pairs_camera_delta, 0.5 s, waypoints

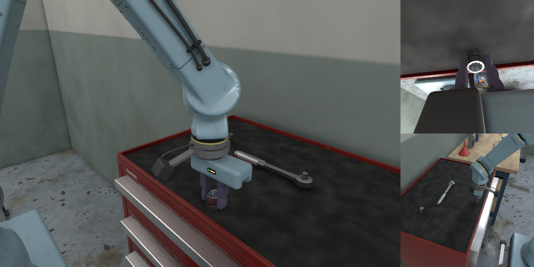R 16 113 488, 0 92 39, 73 27 -63, 26. Camera 320, 1 -92 -39

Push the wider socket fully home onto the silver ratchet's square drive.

position x=+32 y=-55 z=-11 rotation rx=-0.1 ry=+5.9 rz=+2.4 grip=-26
